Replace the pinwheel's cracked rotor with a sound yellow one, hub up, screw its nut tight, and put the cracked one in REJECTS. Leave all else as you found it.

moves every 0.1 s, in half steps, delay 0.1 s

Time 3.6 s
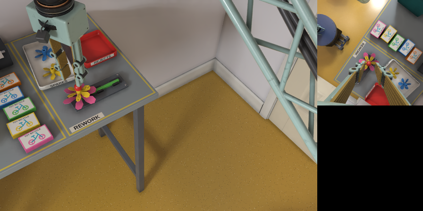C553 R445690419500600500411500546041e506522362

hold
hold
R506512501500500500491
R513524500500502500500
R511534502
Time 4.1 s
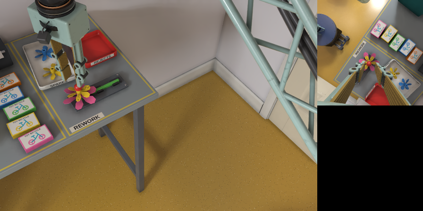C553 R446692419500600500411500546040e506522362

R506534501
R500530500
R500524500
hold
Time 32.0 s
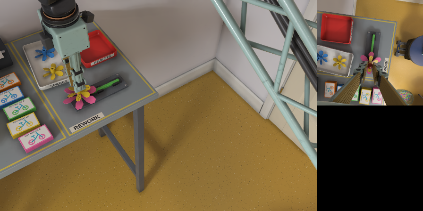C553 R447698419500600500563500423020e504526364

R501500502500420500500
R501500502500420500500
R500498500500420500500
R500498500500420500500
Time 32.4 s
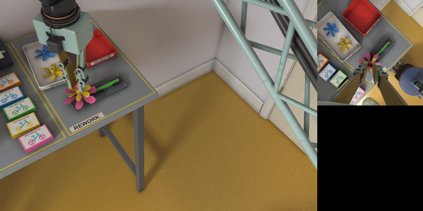C553 R447698419500600500596500473020e504526365

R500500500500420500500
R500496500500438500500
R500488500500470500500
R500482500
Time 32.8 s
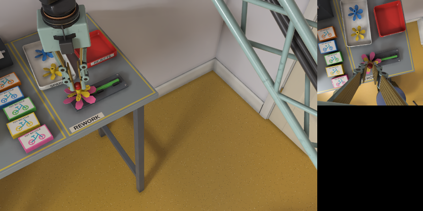C553 R447698419500600500596500527020e504525364

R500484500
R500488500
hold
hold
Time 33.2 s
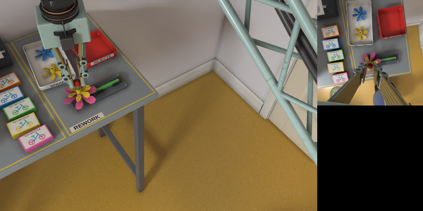C553 R447694419500600500595500530020e505523363

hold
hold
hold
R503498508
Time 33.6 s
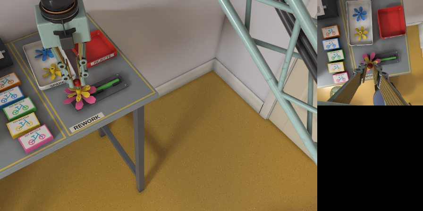C553 R447694419500600500595500530020e505523363

R507494522500502500500
R515496546500506500500
R521500569500508500500
R525502584500510500500
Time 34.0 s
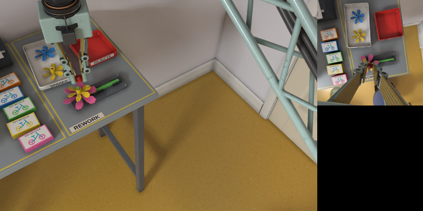C553 R449693424500600500596500528020e507524366

R525504591501510502500
R524522582503510500500
R520548567503508500500
R513570540
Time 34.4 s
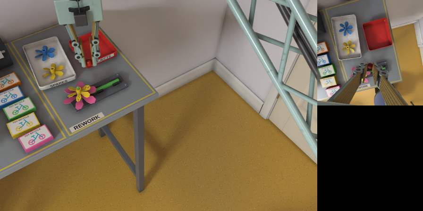C553 R454695442500600498598500521020e511532377

R506578518
R501566504
R500544500
R500528497
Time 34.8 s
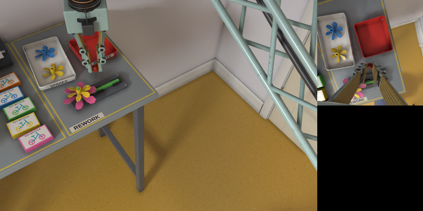C553 R456710448500600499598500519020e509542384

R500518497501502502512
R500510500
R500504500500500500500
hold
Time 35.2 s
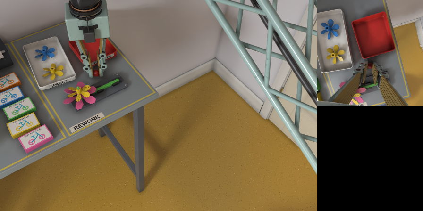C553 R456714448500600500598500519022e508544385

R500500500
hold
hold
hold
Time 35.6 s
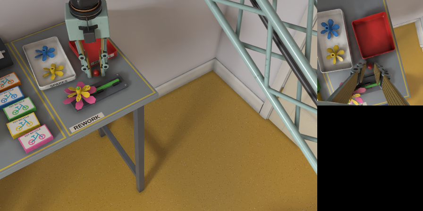C553 R456714448500600500598500519032e508544385

R500486500503500500500
R500466500506500501500
R499434498511500502500
R497416492517500502500
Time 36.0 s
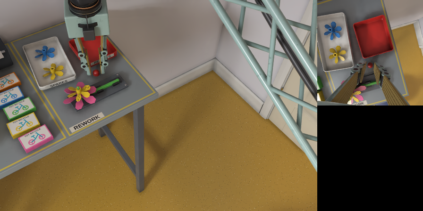C553 R456709448499600503598500519032e508542383

R492414469521496504500
R484430445524494505500
R477458422524492505500
R472482409521490502500
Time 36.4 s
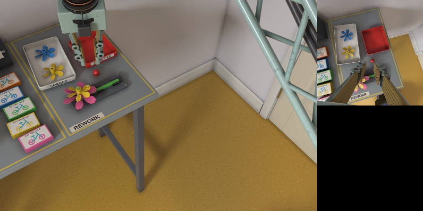C553 R454693440494598519598501522032e512524369

R475496416516490501500
R480498430513492500500
R487502445508494501500
R489512461506496501500
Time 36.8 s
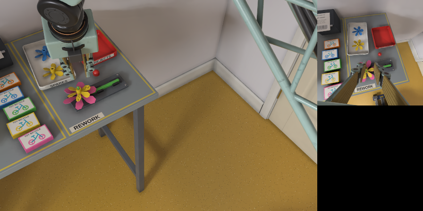C553 R449692423491595531596500529032e507515354

R496518478503498500500
R498514491
hold
hold
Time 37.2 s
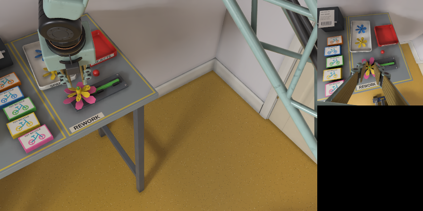C553 R447694419490594533595500530032e505515351

hold
hold
hold
hold
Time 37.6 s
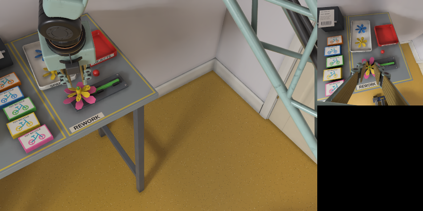C553 R448694419490594533595500530032e505515351

R500510500
R499520498
R499528498
R502526499
R500524500
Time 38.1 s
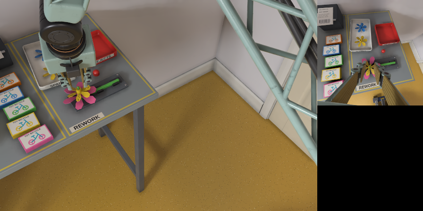C553 R447698419490594532595500530032e503517352

R500518500
R500510500
hold
hold
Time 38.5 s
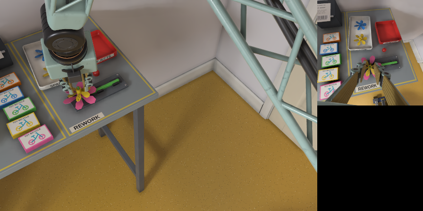C553 R448702419490594533595500530032e501520354

R500500500500500500480
hold
hold
hold
hold
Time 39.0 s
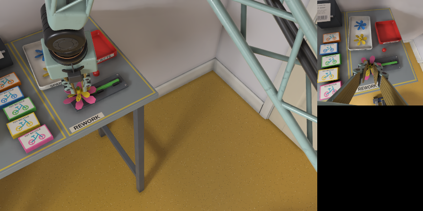C553 R448702419490594533595500530015e501520354

hold
hold
R500500500500500500496
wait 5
R500490500
R500480500
R502470499
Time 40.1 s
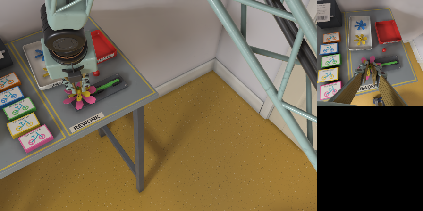C553 R448701419490594533595500530014e502519354

R500468500
R500470500
R500478500
R500488500
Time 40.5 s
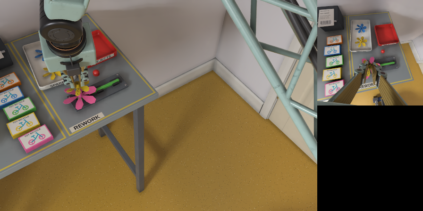C553 R448695419490594533595500530014e505515351

hold
hold
hold
hold
R500494507
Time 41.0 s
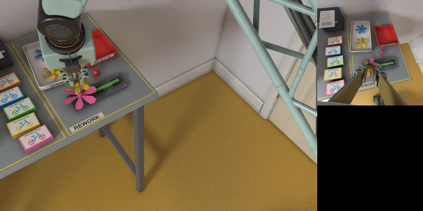C553 R448693419490594533595500530014e505514351

R501488522500502500500
R501490549500504500500
R503498575501506502500
R505502594503508500500
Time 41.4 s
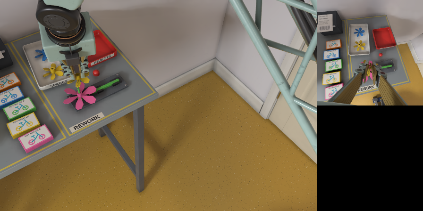C553 R448691426491594533596500528014e506514353

R504500602504508502500
R504500606506508501500
R506500608506508501500
R504498606506510501500
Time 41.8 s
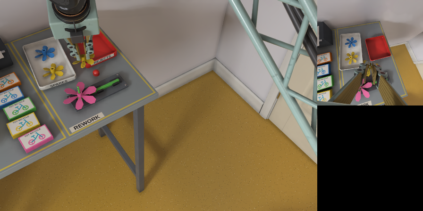C553 R449692447493594533597500522014e508521363

R504500606507510502500
R505514601507508502500
R505530594508508501500
R503556568
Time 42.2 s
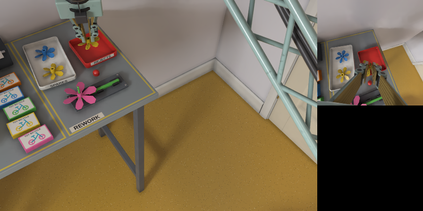C553 R450694468494594534599500516014e510530374

R504572539
R503566518506502501500
R499548506
R499530498503500500500
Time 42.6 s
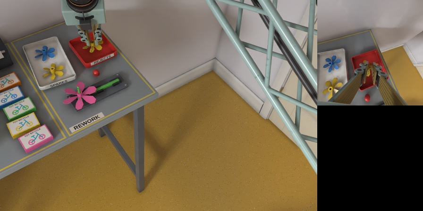C553 R450707476495593536599500514014e507542382

R499522498501500502517
hold
hold
hold
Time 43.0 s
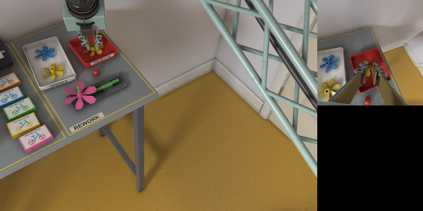C553 R450711476495593537599500513021e506545384

hold
hold
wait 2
R500488500
R499472498
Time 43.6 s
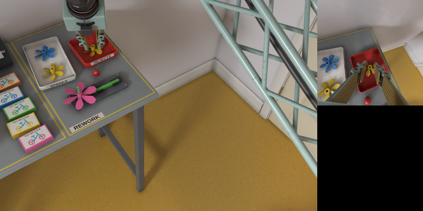C553 R450711476495593537599500514032e506545384

R493450490500498500500
R481438482499496498500
R461448464499494498500
R443474447497492500500
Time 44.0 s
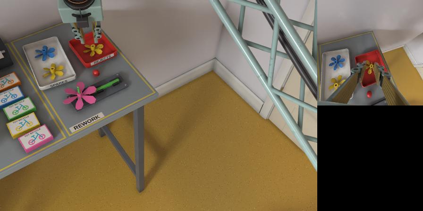C553 R447700473494593537599500516032e507539380

R432494436496490498500
R428498434497490500500
R427500432497488500500
R431502431497488500500
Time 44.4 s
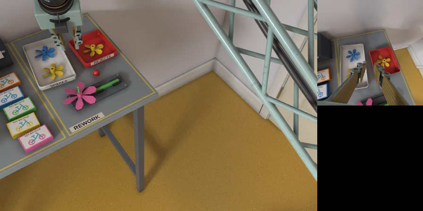C553 R433698460492593535597500523032e501536372

R439510441497490500500
R453520453497492500500
R472528473
R489528488
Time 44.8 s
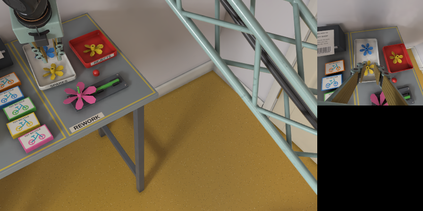C553 R421701448491594533596499529032e493538365

R497518500
hold
hold
hold
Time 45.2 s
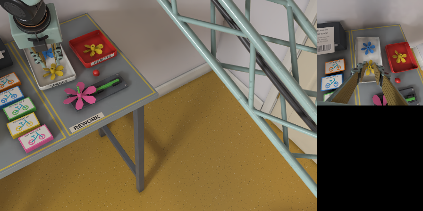C553 R420704447491594533596499529032e491540365

hold
R500510500
R499520498
R499526498
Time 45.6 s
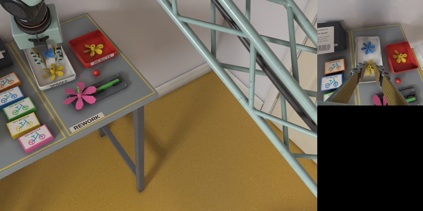C553 R420705447490594533596500529032e491541366

R500524500
R500520500
R500518500
R500510500
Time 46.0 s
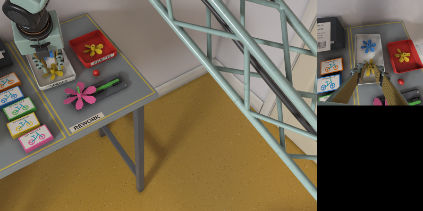C553 R420710447490594533596500529032e490544367

hold
hold
R500500500498500501480
hold
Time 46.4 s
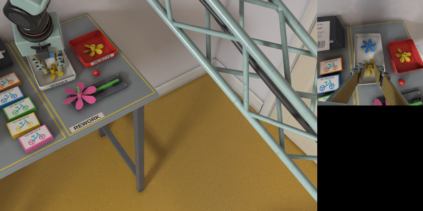C553 R420711447490594533596500530032e489545367

hold
hold
hold
hold
R500500500500500500496
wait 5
R500486500
R502468499
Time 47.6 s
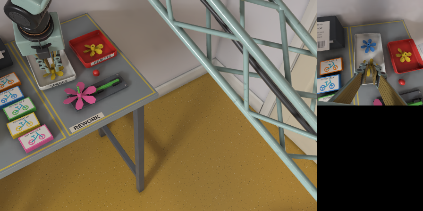C553 R420711447490594532596500529014e490545368

R504440495
R508424491
R525422474
R541436457
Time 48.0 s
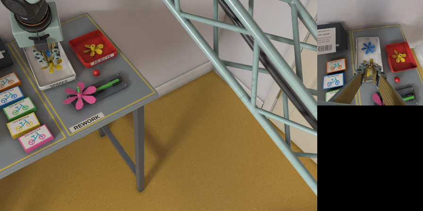C553 R421700446489594533596501530014e493537364

R556462441
R566484431499500498500
R571498427
R571500427498500497500
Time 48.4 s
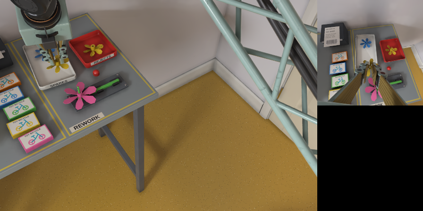C553 R432690435488593534595501530014e501522356

R565504434
R555508447
R535518467
R517524482
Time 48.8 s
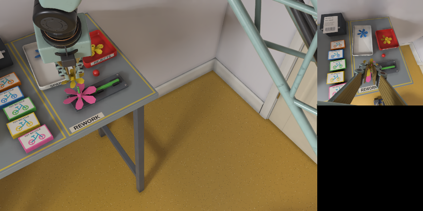C553 R445690421488593534595501530014e506513350

R505520494
hold
hold
hold
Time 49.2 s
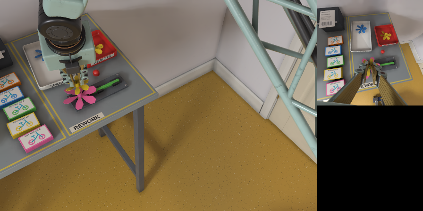C553 R448694419490594533595500530014e505514351

hold
R501502502
R501506502
R501510502
R500510500
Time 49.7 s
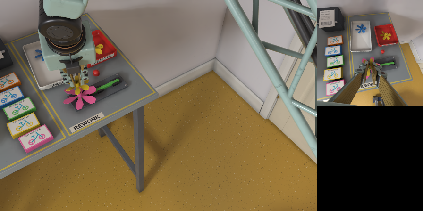C553 R448694419489594533595500530014e505515351

R500510500
R500510500
R500510500
R500510500
